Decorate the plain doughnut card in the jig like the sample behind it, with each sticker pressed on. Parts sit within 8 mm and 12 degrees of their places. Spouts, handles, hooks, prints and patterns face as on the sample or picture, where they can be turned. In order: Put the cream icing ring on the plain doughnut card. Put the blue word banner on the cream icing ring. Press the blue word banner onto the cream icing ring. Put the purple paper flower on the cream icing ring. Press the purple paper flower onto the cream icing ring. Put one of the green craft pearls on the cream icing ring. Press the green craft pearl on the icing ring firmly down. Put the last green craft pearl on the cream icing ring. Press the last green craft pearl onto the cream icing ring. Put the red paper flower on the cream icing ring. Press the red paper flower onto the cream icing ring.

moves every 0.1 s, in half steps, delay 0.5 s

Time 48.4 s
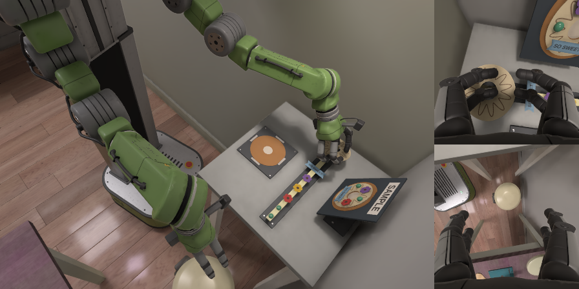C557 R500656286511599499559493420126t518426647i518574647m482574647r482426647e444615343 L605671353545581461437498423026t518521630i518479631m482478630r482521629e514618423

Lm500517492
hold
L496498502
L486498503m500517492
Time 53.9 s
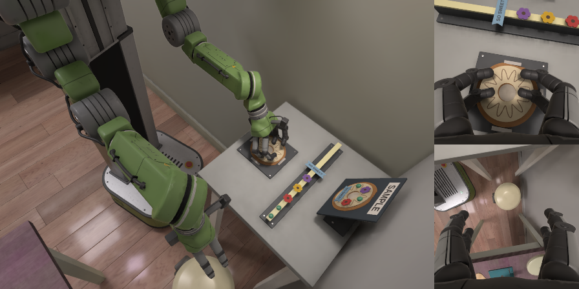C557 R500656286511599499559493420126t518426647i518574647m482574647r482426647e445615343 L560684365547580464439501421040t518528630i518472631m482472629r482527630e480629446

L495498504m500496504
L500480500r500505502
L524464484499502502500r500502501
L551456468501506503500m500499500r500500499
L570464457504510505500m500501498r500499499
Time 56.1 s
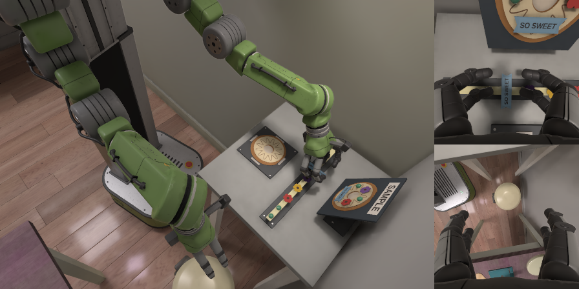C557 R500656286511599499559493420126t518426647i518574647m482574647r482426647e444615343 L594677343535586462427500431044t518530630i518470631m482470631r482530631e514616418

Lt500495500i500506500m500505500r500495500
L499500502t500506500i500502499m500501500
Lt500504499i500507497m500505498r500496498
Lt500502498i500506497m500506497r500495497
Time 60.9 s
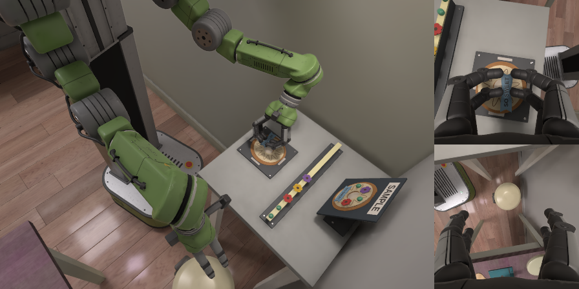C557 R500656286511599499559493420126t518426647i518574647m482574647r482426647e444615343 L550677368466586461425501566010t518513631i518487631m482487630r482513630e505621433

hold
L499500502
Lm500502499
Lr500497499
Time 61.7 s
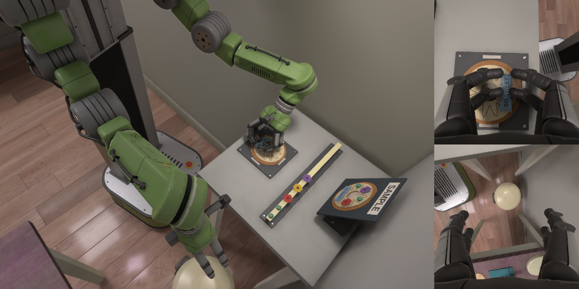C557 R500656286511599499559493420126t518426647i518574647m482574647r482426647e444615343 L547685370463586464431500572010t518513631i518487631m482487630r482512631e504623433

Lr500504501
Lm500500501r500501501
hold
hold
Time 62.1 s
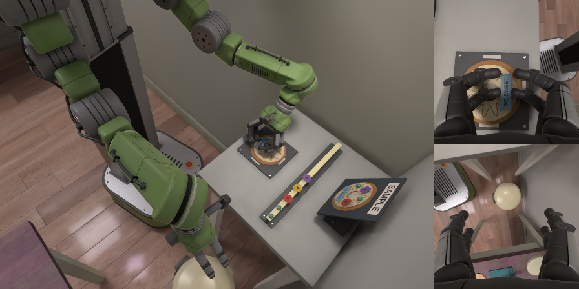C557 R500656286511599499559493420126t518426647i518574647m482574647r482426647e444615343 L547685370463586465431500572021t518519631i518482631m482482629r482516630e505623433

L499494502502500501500r500500501
L498488503506500506500
L493486507510500511500
L486490515511500512500
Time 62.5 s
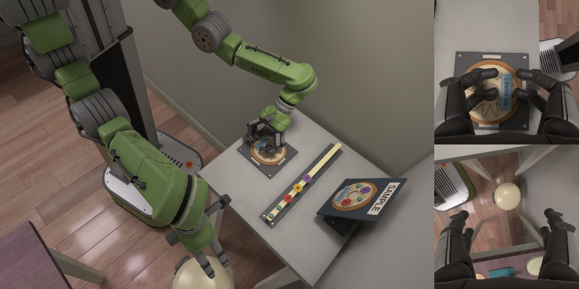C557 R500656286511599499559493420126t518426647i518574647m482574647r482426647e444615343 L547685370463586464431500572026t518521631i518479631m482478630r482521630e505623433

L486498515511500509500
L491508511
L498512503
L498516503
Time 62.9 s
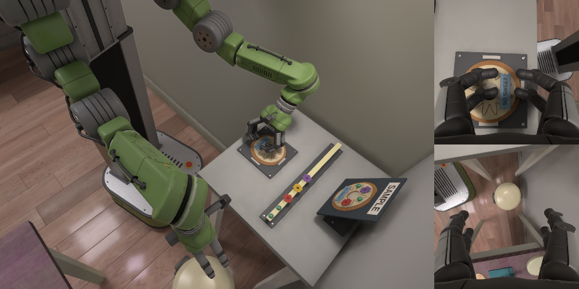C557 R500656286511599499559493420126t518426647i518574647m482574647r482426647e444615343 L546683370460586467431496572026t518521631i518479631m482478630r482521631e506622432

L497518505m500499502
hold
Lm500497505
hold
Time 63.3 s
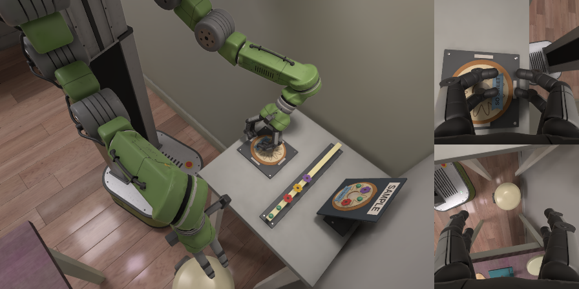C557 R500656286511599499559493420126t518426647i518574647m482574647r482426647e444615343 L544683372456585472431488572026t518521631i518479631m482479630r482521631e507620431

Lm500496506
L495504508t500501500i500499500m500494507r500501500
L495486508m500493507
L504474498500492504500m500493506
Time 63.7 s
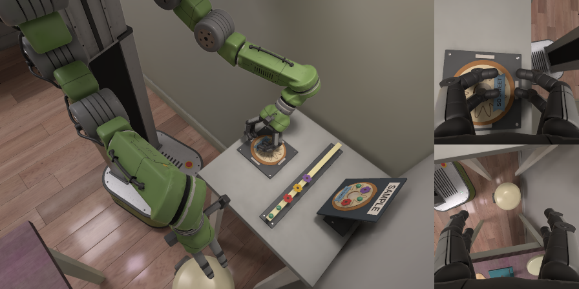C557 R499656286511599499559493419126t518426647i518574647m482574647r482426647e444615343 L545684372457586471431490572026t518521631i518479631m482481627r482521631e507620431

L519468481499478502500m500496502
L530472467499462497500m500501498
L538480458498450496500m500503496
L543486454498444496500
L547490452499442494500
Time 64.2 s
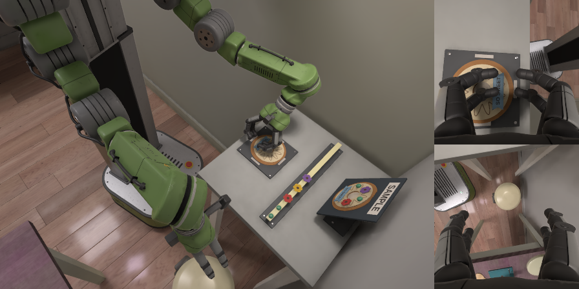C557 R500656286511599499559493420126t518426647i518574647m482574647r482426647e444615343 L544683373457586472431489572027t518522631i518479631m482478632r482522631e507620431

L549490453497444493500
L549488453497444493500
L548488454497442493500
L547488456497442493500
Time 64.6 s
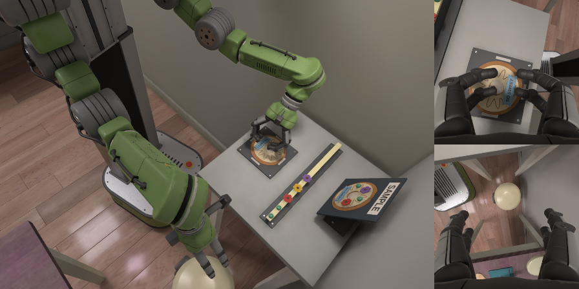C557 R500656286511599499559493420126t518426647i518574647m482574647r482426647e444615343 L551677366466586461415490552028t518522631i518478631m482476632r482522631e507619431

L547488456499442494500
L547488456500442493500
L547490456498442492500
L546490458498442492500
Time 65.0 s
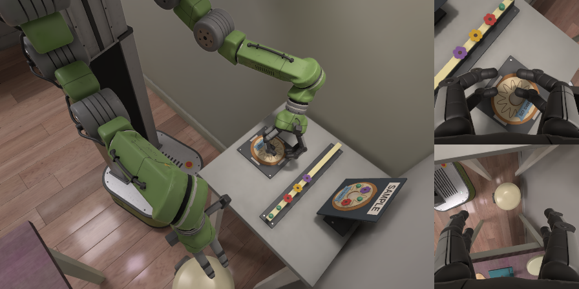C557 R500656286511599499559493420126t518426647i518574647m482574647r482426647e444615343 L562675355488586451401493513028t518522631i518478631m482478631r482522631e506619430

L542494463499446494500
L533502471499456494500
L522514481499470494500
L513528491499484497500
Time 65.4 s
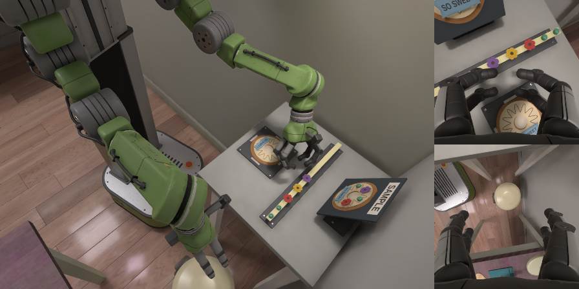C557 R500656286511599499559493420126t518426647i518574647m482574647r482426647e444615343 L573673345512586450405497470028t518522631i518478631m482478631r482522631e506618426

L504526498
L500512500
hold
L498498503
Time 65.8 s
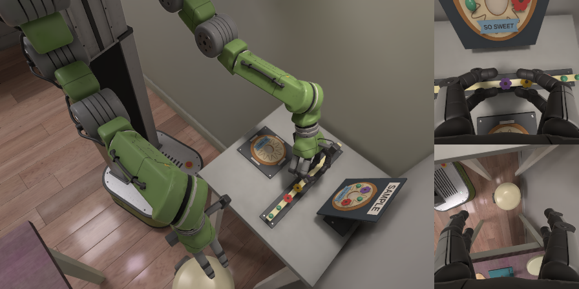C557 R500656286511599499559493420126t518426647i518574647m482574647r482426647e444615343 L583673336533585458423499436028t518522631i518478631m482478631r482522631e508616418

hold
hold
hold
L500506504
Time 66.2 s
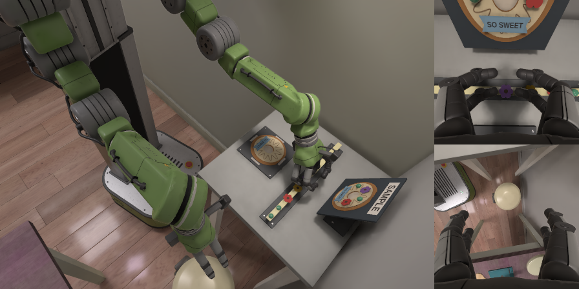C557 R500656286511599499559493420126t518426647i518574647m482574647r482426647e444615343 L585677335537584461427500431028t518522631i518478631m482478631r482522631e509616416

L498510506498500499500
L498510506
L498508503
L499506502
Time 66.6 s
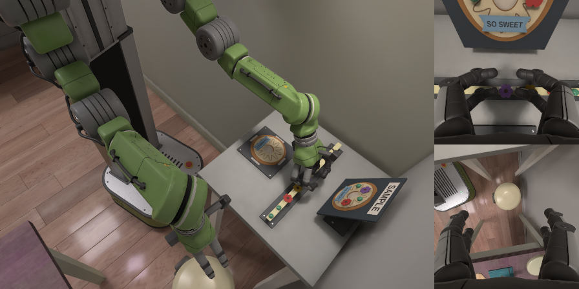C557 R500656286511599499559493420126t518426647i518574647m482574647r482426647e444615343 L585677335537584461427500431028t518522631i518478631m482478631r482522631e509616416

L499504502
hold
hold
L498502503t500495500i500505500m500505500r500495500
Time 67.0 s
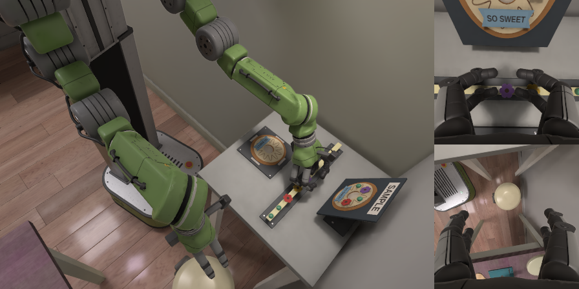C557 R500656286511599499559493420126t518426647i518574647m482574647r482426647e444615343 L585679336538584460427500431028t518522631i518478631m482478631r482522631e508617417

L498500503
Li500505500r500495500
L499498502t500497500i500504500m500504500r500501500
Lm500500501r500501500
Lt500501499i500502499m500502499r500497499
L499498502496500502500t500500498i500504497m500505497r500493497
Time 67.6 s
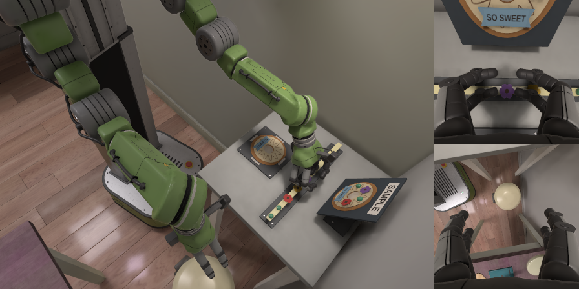C557 R500656286511599499559493420126t518426647i518574647m482574647r482426647e444615343 L585680335538584460427500431026t518521631i518479631m482479630r482521631e509617416

L501498503494500506500i500504497
L501498503492500509500
L500496504492500509500i500502499m500506497r500493497
L500496504491500506500t500499500m500506498
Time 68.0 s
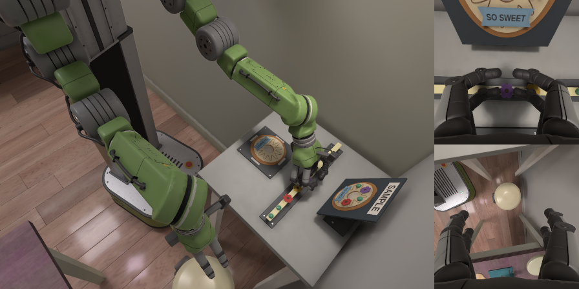C557 R500656286511599499559493420126t518426647i518574647m482574647r482426647e444615343 L585680336538584460427500431015t518516631i518485631m482483631r482520631e508617416

L501496503494500506500
L501496503495500504500
L501498503
L499498502502500497500
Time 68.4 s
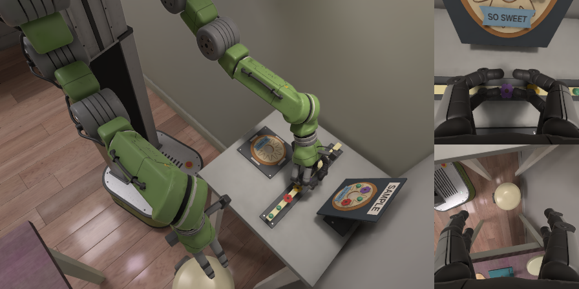C557 R500656286511599499559493420126t518426647i518574647m482574647r482426647e444615343 L585679336534584457428494431012t518516629i518489628m482482630r482519630e509617417

L497500501507500493500
L497500501508502491500t500498500i500503500m500506499r500494499
L497498501507500493500m500504499
L497498501505500496500t500500502i500495503m500498502r500502503
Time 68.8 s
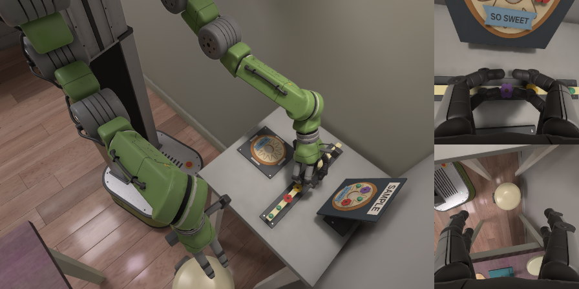C557 R500656286511599499559493420126t518426647i518574647m482574647r482426647e444615343 L585679336530583453428488432010t518515629i518489628m482483630r482519631e510617418

Lm500496502
Lt500501501m500496502r500503502
hold
Lr500501500
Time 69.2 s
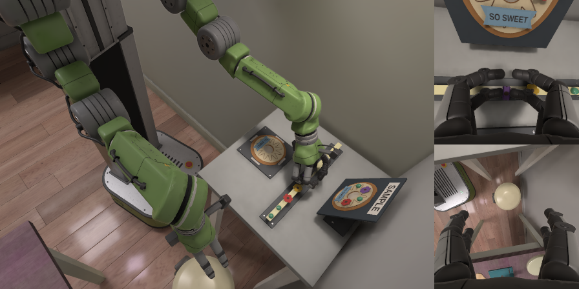C557 R500656286511599499559493420126t518426647i518574647m482574647r482426647e444615343 L585679336534583456427494432009t518515629i518490628m482487629r482513628e509617418

hold
hold
Lr500500499
Lr500499499
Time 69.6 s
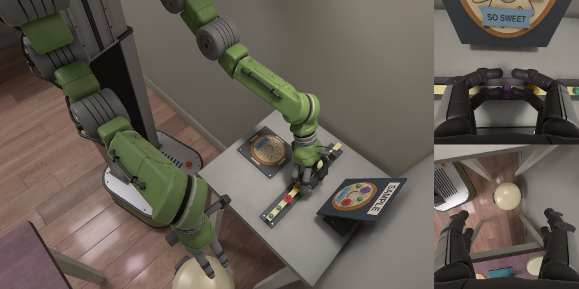C557 R500656286511599499559493420126t518426647i518574647m482574647r482426647e444615343 L585679336535584458427496432013t518515631i518486630m482485631r482515631e509617417

L499494502m500501500
L498488503501500498500
L495476508502500497500r500498499
L487470518503500495500
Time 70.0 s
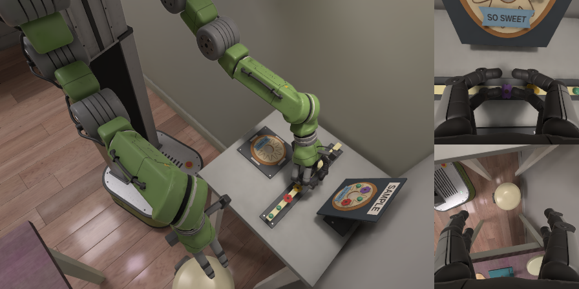C557 R500656286511599499559493420126t518426647i518574647m482574647r482426647e444615343 L585679336535584458427496432014t518515631i518485631m482484631r482516632e509617417

L471482543m500501499
L455498568501498498500
L446504582m500502499
L445506584500498500500
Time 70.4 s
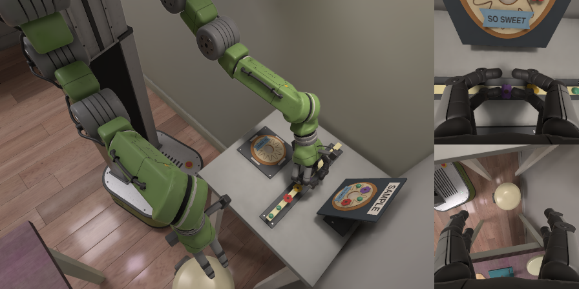C557 R500656286511599499559493420126t518426647i518574647m482574647r482426647e444615343 L585678336535584458427497432014t518515631i518485631m482484631r482516631e509617417

L450516575
L459528562
L477534537
L491534514r500498500
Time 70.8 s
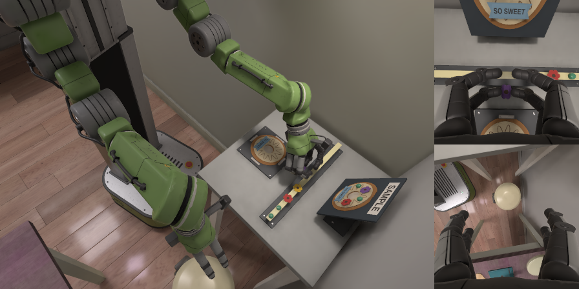C557 R500656286511599499559493420126t518426647i518574647m482574647r482426647e444615343 L579675344538584460427500431014t518515631i518485631m482485631r482515630e501620425

L498526503
L499516502
L499506502
hold
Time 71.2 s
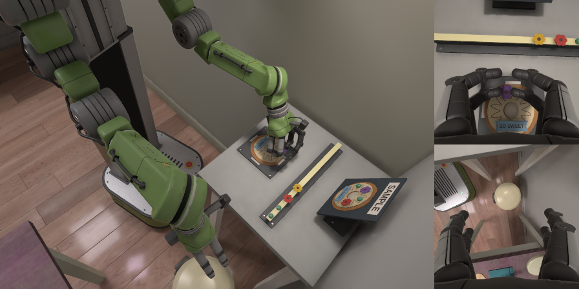C557 R500656286511599499559493420126t518426647i518574647m482574647r482426647e444615343 L568678360538583460428500431014t518515631i518485631m482485631r482515630e489624439

L498500503
hold
hold
Lt500503500i500497500m500497500r500503500
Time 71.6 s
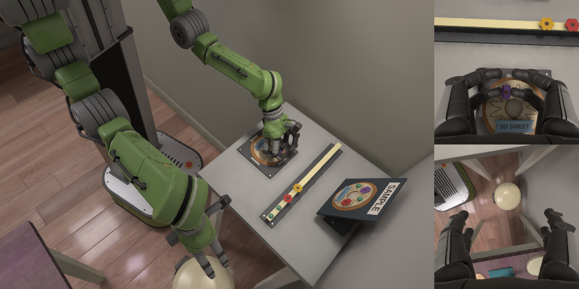C557 R500656286511599499559493420126t518426647i518574647m482574647r482426647e444615343 L568684362538584460428500431014t518515631i518485631m482485631r482514631e488626440

Lt500507500i500493500m500491500r500509499
Lm500490500r500510499
Lm500491501r500508500
Lm500493501r500502501
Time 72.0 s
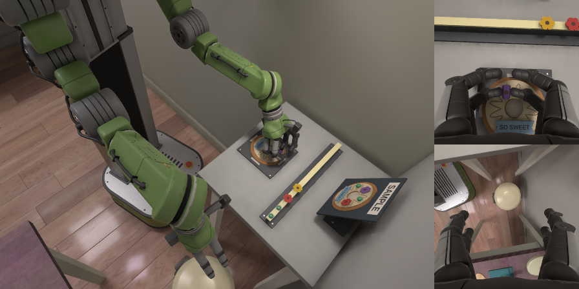C557 R500656286511599499559493420126t518426647i518574647m482574647r482426647e444615343 L567684362538584460428500431014t518515631i518485631m482486630r482514631e488626440

hold
Lm500497501
Lr500499500
Lm500499502r500499500
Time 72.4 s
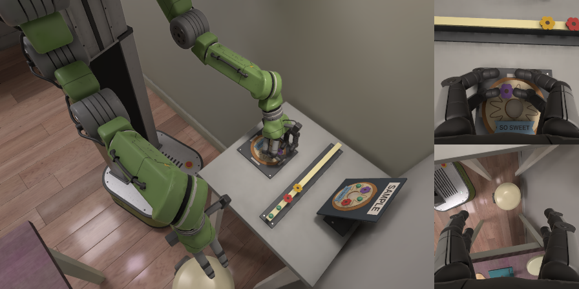C557 R500656286511599499559493420126t518426647i518574647m482574647r482426647e444615343 L567684362538584461428500431025t518521631i518480631m482480630r482520630e488626440

L499492502497498505500m500500502
L497486501493500507500r500499500
L491486492489500510500m500502500
L482492487488500511500m500503499
